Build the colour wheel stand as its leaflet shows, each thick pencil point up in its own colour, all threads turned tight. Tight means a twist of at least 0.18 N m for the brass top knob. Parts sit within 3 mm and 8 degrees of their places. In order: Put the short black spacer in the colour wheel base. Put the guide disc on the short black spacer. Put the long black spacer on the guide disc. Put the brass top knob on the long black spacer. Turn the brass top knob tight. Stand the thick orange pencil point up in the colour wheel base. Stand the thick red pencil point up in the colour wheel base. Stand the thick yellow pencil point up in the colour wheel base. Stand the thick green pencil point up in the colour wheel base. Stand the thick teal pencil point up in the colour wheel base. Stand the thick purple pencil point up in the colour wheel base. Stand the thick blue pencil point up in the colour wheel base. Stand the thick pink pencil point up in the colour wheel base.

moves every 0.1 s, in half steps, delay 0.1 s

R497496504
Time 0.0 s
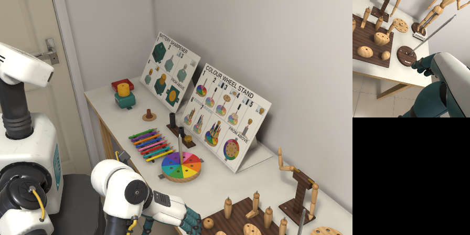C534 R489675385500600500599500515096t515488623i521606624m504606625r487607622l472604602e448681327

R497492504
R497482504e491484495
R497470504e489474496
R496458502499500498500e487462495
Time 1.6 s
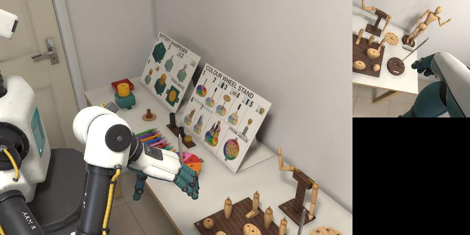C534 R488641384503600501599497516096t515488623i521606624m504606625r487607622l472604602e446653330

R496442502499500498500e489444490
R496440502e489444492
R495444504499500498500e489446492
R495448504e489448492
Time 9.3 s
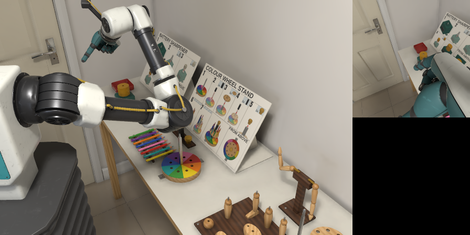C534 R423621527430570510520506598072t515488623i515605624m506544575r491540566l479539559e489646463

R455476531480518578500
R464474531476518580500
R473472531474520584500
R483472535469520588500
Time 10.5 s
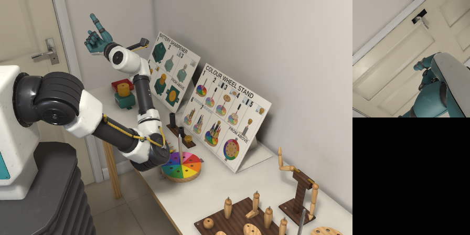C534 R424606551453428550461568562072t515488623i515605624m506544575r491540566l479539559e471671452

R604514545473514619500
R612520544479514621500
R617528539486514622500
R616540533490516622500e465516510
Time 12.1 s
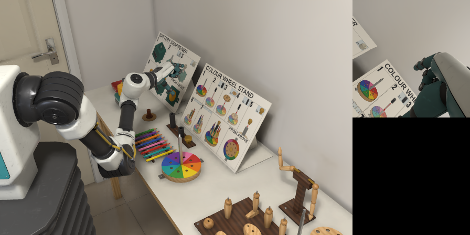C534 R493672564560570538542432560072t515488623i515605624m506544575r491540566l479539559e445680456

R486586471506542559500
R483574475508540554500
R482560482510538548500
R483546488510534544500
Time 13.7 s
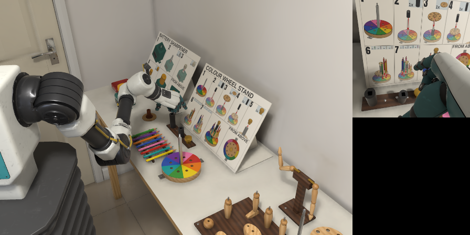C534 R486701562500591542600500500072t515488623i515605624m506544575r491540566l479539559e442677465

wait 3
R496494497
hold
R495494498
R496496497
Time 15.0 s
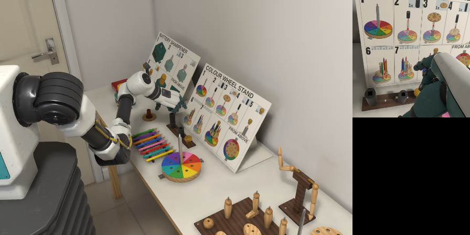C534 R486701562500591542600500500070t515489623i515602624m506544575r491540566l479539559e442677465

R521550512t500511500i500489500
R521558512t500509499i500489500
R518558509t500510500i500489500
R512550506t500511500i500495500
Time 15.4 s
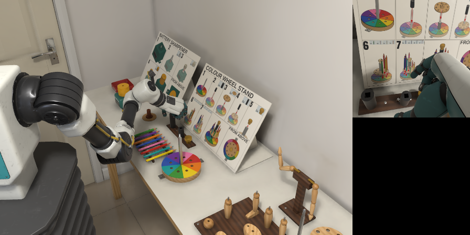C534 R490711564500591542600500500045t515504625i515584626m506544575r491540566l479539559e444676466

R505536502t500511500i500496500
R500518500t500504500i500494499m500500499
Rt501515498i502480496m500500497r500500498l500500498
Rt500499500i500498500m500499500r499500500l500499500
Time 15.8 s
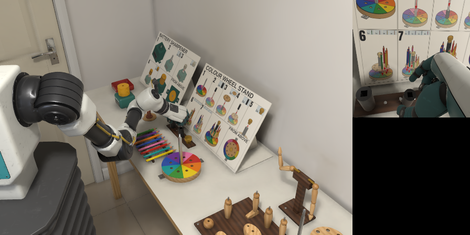C534 R492720565500591542600500500029t515516625i515576625m506544574r491540566l479539559e444675467

Rt501514497i501491498m500500499r500500499l500500499
Rt499496501i499510502m500500502r500500501l500500501
R502506495500502500500
R509520487
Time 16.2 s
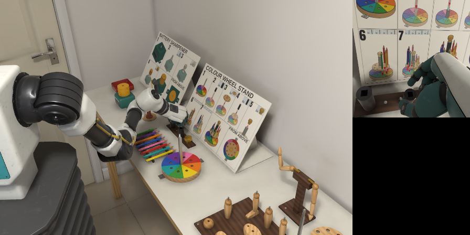C534 R492720565500591542600500500015t516525623i516566624m506544573r490540565l479539558e444675467

R513534485500502500500
R508540489500502500500
R502540495t500508500i500494500
R498530496
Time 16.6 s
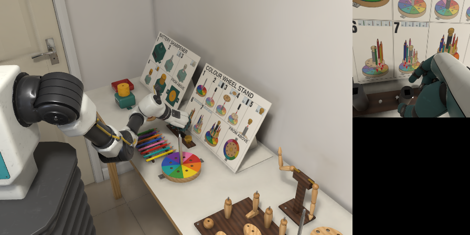C534 R494727563501591542600500498026t515518625i515575626m506544574r490540566l479539559e445675467

R498518496t500508500i500494500
R497506499t500506500i500494500
Rt500505499i500495499m500500499
Rt500502500i500497500m499500500
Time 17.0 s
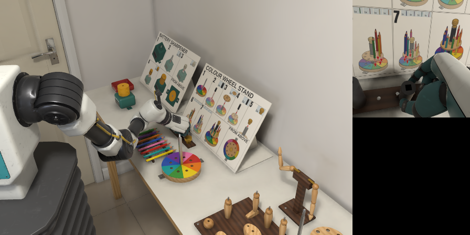C534 R495732563501591542600500498014t515527625i515568626m506544574r490540566l479539559e444675468

Rt500504499i500495499m500500499
Rt501509497i501491497m500500497r500500497l500500498
Rt501511497i501489497l501500497
R499492498t501507498i501493498m500500497r500500497
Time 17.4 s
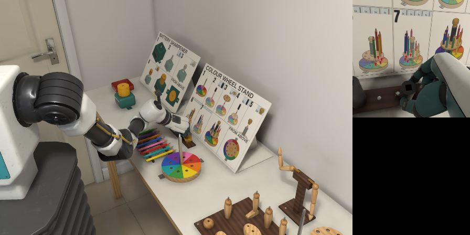C534 R494732563501591542600500498011t515529625i515565625m506544573r490540565l478539559e444674468

R498480496t501510497i501491497m500500497r500500497l501501497
R499462494t501512497i502489497m500500497r500500497
R500442482i502488497m500500497r500500497l500500498
R501424466497498499500t501511497m500500497r500500497l500500498
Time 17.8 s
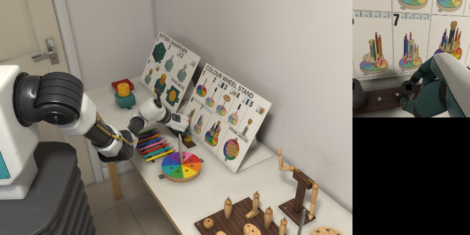C534 R494729563501591542600500498008t515530624i515564625m506544569r490540561l479540555e444675467

R501412446496496500500m500500497l500500498
R501404433497496499500
R500406422497496499500t501509498i501491498m500500497r499501498l500501498
R499410416497496499500t501508498i501492498m500501498
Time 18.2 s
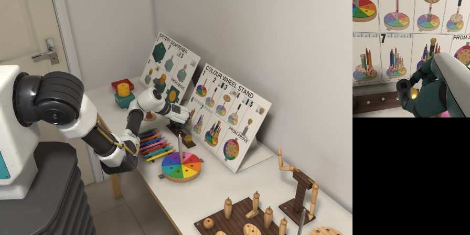C534 R495713554500591541600500500008t515531624i516564625m506544565r491540558l479540553e449679456

R500414409t500507498i500493498m500501498
R500422404t500505499i500495499r500502499l500501500
R499430401t500503499i500496499m500500501r500502500
R497440397i500497499m500500502r500501501l500500502
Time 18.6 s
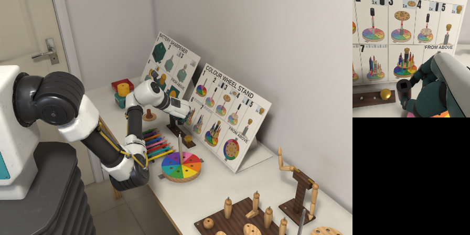C534 R495696536500592540600499502009t515531624i515564625m506545563r490541557l478541551e459681441

R495460402501502502500t500502499i500498499m500499504r500499503
R495478416503504501500t500501500m500499504r500499503l501499503
R492496437t501504499i501495499r500499503l501499502
R493508461501502502500t501509498i502491498m500501500r500500501l501500500
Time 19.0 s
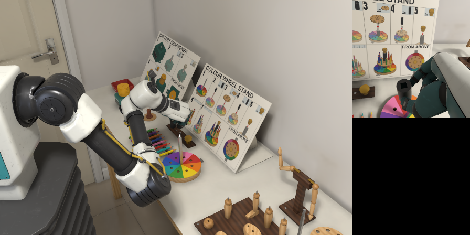C534 R495688517500591542600499500010t515530624i515565625m507544567r490541559l478541553e475674422

R494508483t501508498i501492498m500501498r500501498l500501498
Rt500504499i500496499
Rl500500499
Ri500497499m500500501l500499501
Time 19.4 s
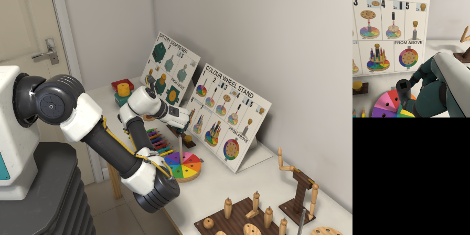C534 R494689511500591542600500500009t515530624i515564625m507544566r490542559l478541553e479671415

Rr500500501
hold
Ri501496499
R497500504
R498500505
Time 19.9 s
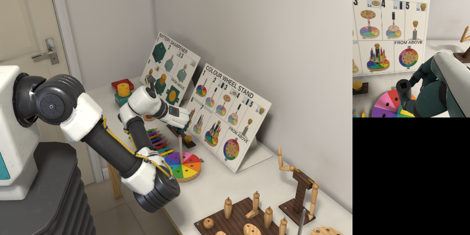C534 R494689511500591542600500500009t515530624i515564625m507544567r490542559l478540554e479671415

hold
hold
hold
R496500495514502498500
R496500491528504498500
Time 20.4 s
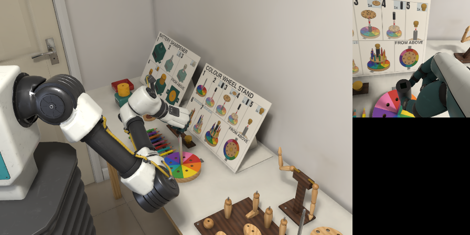C534 R494689512500591542600500500009t515530624i516564625m507544567r490542559l478540554e478671416

R494502487532504498500t501505499i501495499m500500499r500500499
R493500490529504500500i500495499
R493502495518502500500t501504499
hold
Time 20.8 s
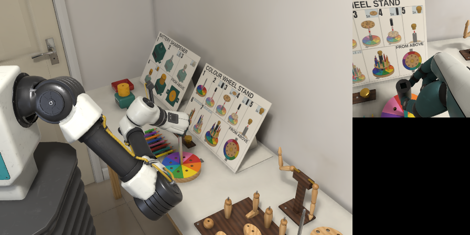C534 R494690510502581558600499497009t515530624i516564625m507544566r490542559l478540554e480668406

R497498504502500499500
Ri501496499m500500501
Rr500500501
Ri501497499
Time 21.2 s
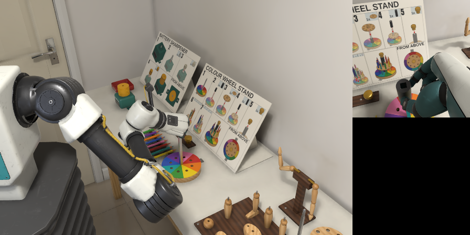C534 R494690510503579561600499496009t515530624i515564625m507544566r490542558l478540554e481667404

R498500501497498499500
R498504501497496499500t500504499i500496499
R496512502
R496518502i500495499
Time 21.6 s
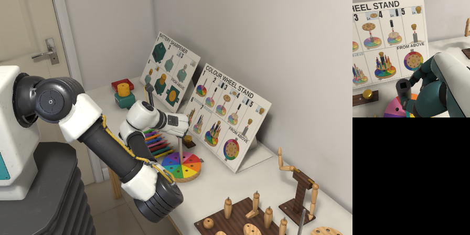C534 R494690510502580560600499498009t515530624i516564625m507544566r490542559l478540554e481666404

R496522502
R496528502r500500499
R496540502499502498500
R496558502
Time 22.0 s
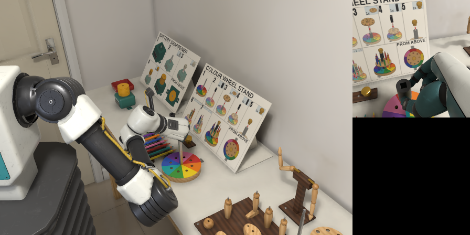C534 R494695510502580560600499498009t515530624i515564625m507544566r490542559l478540554e477670403

R496576502500504500500
R496588502t500504499
R496592500500504500500t500505499i501493498m500500499l501501499
R496584500500504500500t500506499i501492498m500500498r500500499
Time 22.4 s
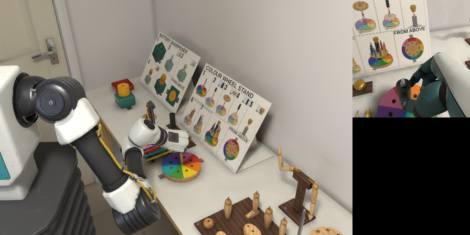C534 R494710510503580560600499496009t515531624i515565625m507544566r490542559l478540554e465677402

R496568500t501507499i502491498r500501498l500501498
R496550502500502500500t501507498i502490497m500501498
R498534501
R498520501t500505499i501491498m500500498r499500499l500500499
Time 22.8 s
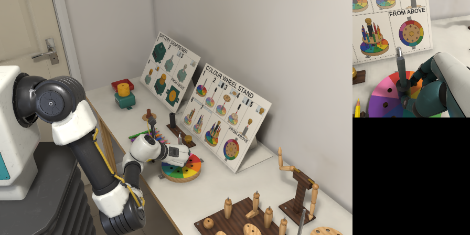C534 R494724510505580560600499494008t515532624i516565625m507545564r490543557l478542552e457681404

hold
R496500502t500507498i501490497
Rt500505499i501491498
Rt501503499i501493498m500500501
Rt500501500i500496499
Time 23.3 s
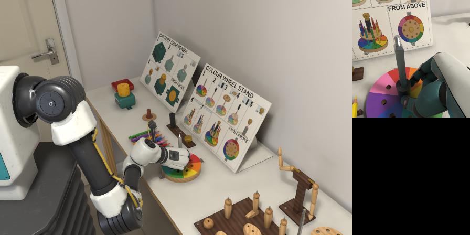C534 R494727510505580560600499494008t515532624i515565625m507545562r489543556l478542551e455682404

R498498501500502500500t500501500i500498500m500500501
Rt500499500i500501500m500500499
Rt500497500i500503500m500500499
R497496499t500495500i500505500
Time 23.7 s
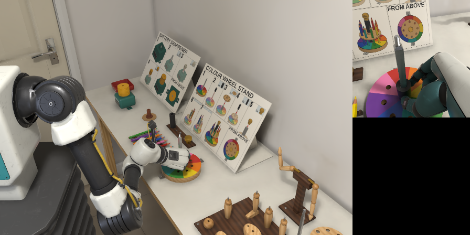C534 R493727510505580560600499493010t515531624i515566626m507545563r489543556l478542551e455682404

R498488487t500492500i500506500m500499505r500499502l501499504
R497476475i500504500m500498507r500498506l500499503
R495452476500504500500t500491500i500506500m500498508r500500505l501498506
R494430483500506500500i500504500m499500506r500500502l500500503
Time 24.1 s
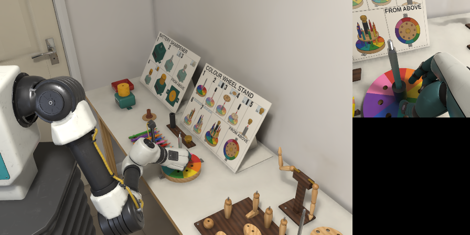C534 R493724507505580560600499493020t515523624i515572626m507543568r490541560l478540554e457680401

R493410499499508498500m499501505r500500502l500500503
R494400512496510497500r500500502l500500502
R500394527497510499500
R508398536496508500500r500500502
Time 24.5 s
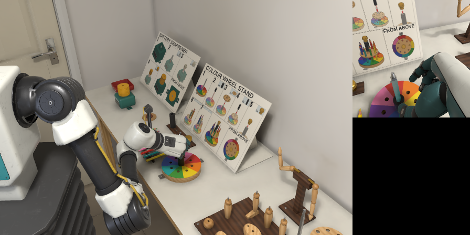C534 R493707506510580559599498486027t515518624i515576626m506543574r490541563l478540558e461679401

R523412551491504500500l501500501
R538432564489498501500r500500502
R552468575487490502500r500499501
R561500575487486504500r500499501l500499501
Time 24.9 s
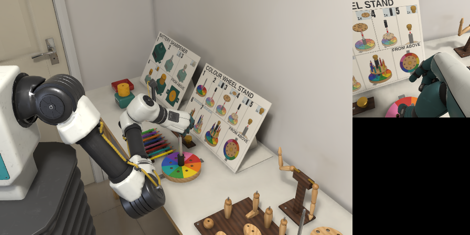C534 R498691517510583554599498486028t515517624i515576626m506543574r490541565l479540559e469677416

R555520563488484503500
R542524546493486503500
R523518524496492502500
hold
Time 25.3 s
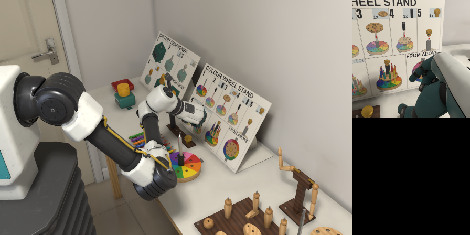C534 R509695529502588548600500496028t515517624i515576626m506543574r490540566l478539560e477673427

hold
hold
hold
B499499499
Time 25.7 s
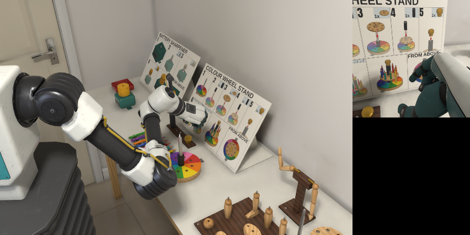C534 R509696529502588548600500496028t515517624i515576626m506543574r490540566l478539560e477673428

B495495495
B490490488
B484485482
B479480476
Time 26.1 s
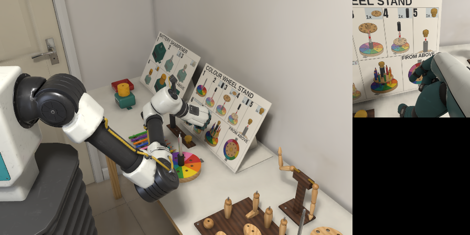C534 R514696524503588548600500494028t515517624i515576626m506543574r490540566l478539560e479673424

R501494493500498500500 B474476472
B471474468
R497496499 B470472466
B469471465
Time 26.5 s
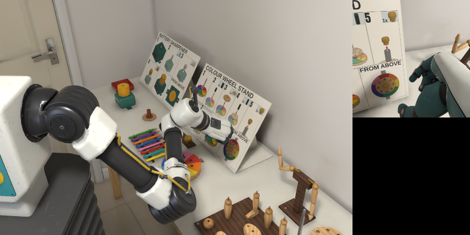C534 R532696500507588548599500486028t515517624i515576626m506543574r490540566l478539560e489672406

B469471466
B470473467
B473475470
B477479474
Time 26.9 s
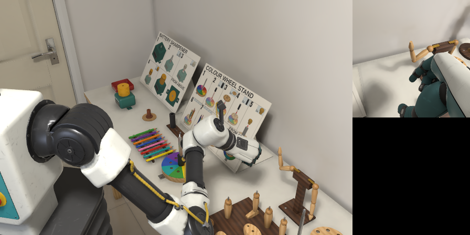C534 R551696472511588547597500477028t515517624i515576626m506543574r490540566l478539560e498672382

B482483479
B486487484
B492492491
hold
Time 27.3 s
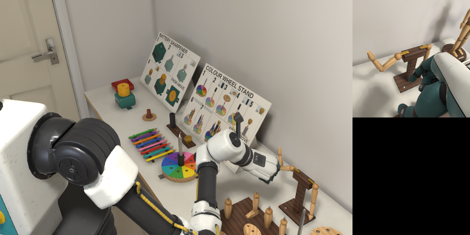C534 R560696455514588546596500471028t515517624i515576626m506543574r490540566l478539560e502673367

hold
hold
hold
hold
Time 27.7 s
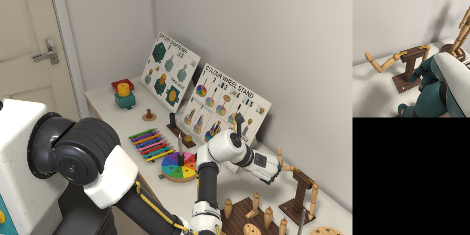C534 R560696455514588546596500471028t515517624i515576626m506543574r490540566l478539560e502673366

hold
hold
hold
R496496502
